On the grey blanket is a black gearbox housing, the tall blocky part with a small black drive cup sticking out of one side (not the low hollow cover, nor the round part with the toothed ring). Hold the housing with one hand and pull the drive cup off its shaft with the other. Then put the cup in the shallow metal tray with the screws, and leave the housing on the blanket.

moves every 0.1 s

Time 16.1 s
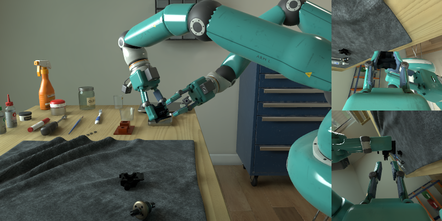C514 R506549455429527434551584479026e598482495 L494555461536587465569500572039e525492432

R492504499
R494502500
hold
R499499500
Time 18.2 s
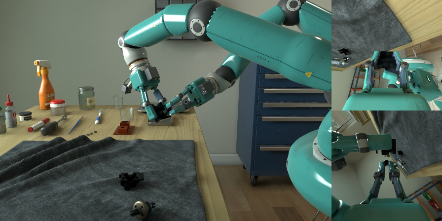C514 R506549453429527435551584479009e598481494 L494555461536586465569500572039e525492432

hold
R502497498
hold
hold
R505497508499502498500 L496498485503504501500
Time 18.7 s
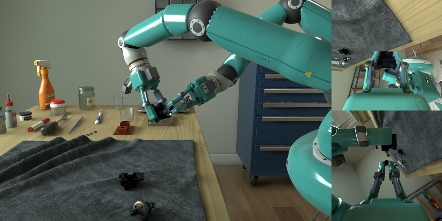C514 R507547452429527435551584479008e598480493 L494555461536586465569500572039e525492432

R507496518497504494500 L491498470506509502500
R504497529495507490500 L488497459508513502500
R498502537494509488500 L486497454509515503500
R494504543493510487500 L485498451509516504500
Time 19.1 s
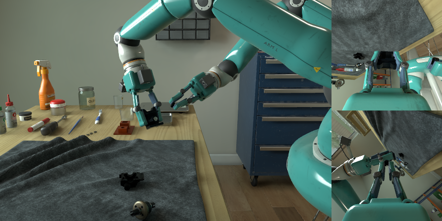C514 R508548466426533441560573466009e602478498 L489555443526592470582495557039e526480418

R492505543492511486500 L485497450509517504500
R492505541492511486500 L485497450509517503500
R493505541493511486500 L485497451509516503500
R493505542493510486500 L485497451509516503500
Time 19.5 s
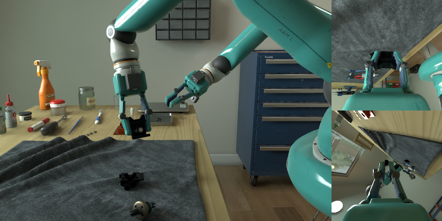C514 R504550484426542448566555449009e604481504 L482554421515596478594493534039e529469401

R493506542493510486500 L486497451509516503500
R493506541492511486500 L486497451509516504500
R492505541492511486500 L485498451509516504500
R493507541492511486500 L485500452509517503500
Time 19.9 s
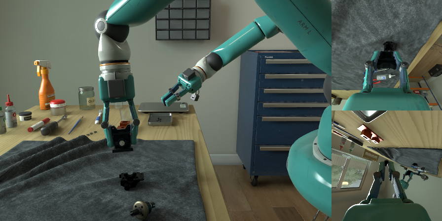C514 R501553500428551453567537436008e603487509 L477554403507599488599495513039e533464387

R493511541493511486500 L486506454509517503500
R495520535494510487500 L489517462508514503500
R496527528494508489500 L492527471507512503500
R497527520495506493500 L495528482504509502500
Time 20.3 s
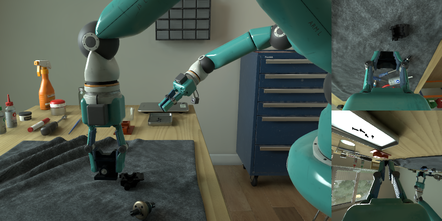C514 R498563516433561458562516423008e599500512 L472563385501600501599499489039e533467378

R499521512497504496500 L497521490503505501500
R500510505499503498500 L500511496501503501500
hold
L501499500500500500500
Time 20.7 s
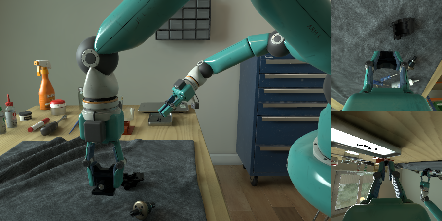C514 R498567519433562459560513421008e598506513 L471568383500600502599500486039e531469376

L500498500
hold
R500500500 L500499500
R498504503 L501504500
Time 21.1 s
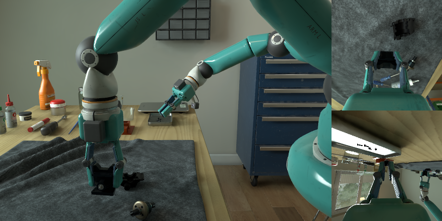C514 R498568519433562459560513421008e598506513 L471568384500600502599500486039e531469376

R496510506 L501508500
R496511505 L500509500
R498510502 L500507500
R500507500 L501504499
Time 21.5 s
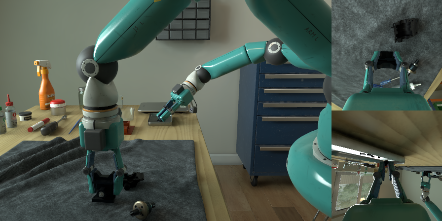C514 R496573520433562459560513421008e596513513 L471572384500600502599500486039e529471376

R501505499 L501502499
hold
L500499500
hold
hold
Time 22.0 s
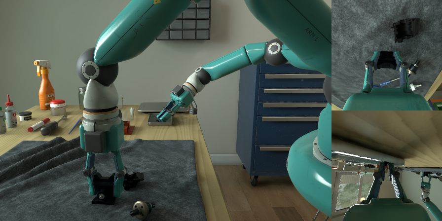C514 R496574520433561459560513421008e596514513 L471572384500600502599500486039e529472376

R500500500500499499510 L501499500500500500522
hold
R500500500500500500500
hold
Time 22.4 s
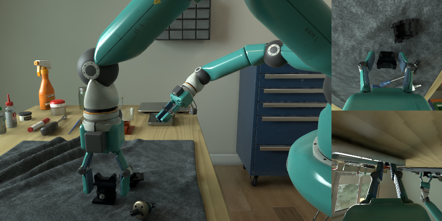C514 R496574521433562458561513422019e595515513 L471573384500600502599500486062e529472376

hold
hold
R501496499 L500496499
R501486499 L500486499
R501474499501500500540 L500474500
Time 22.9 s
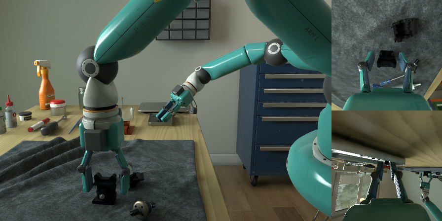C514 R496572520433562458561513421019e596513513 L471570384500600502599500486062e530471376

R505460498501500500540 L501461500
R509453496500500500540 L501454500
R509453497500500500540 L500455499
R507462497500500500536 L500462500
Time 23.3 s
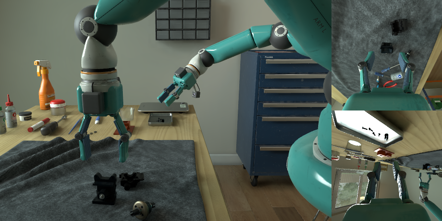C514 R499554520433562459560513421038e600498512 L471553384500600502599500486062e536464376

R503478498 L500477500
R501491499
R500498500
hold
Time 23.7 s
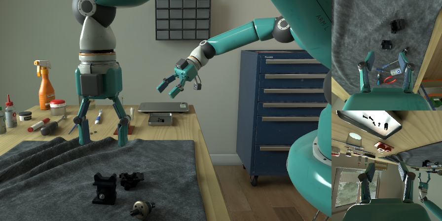C514 R500549519433562459560513421062e601495512 L471547384500600502599500486062e538462376

hold
hold
hold
hold
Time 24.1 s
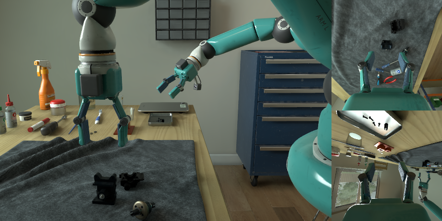C514 R500549519433562459560513421062e601495512 L471547384500600502599500486062e538463376

hold
hold
hold
hold
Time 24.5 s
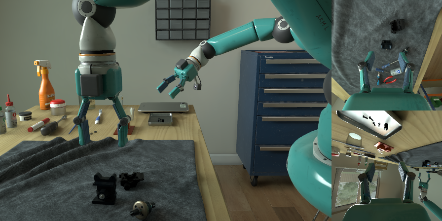C514 R500549519433562459560513421062e601495512 L471548384500600502599500486062e538463376

done
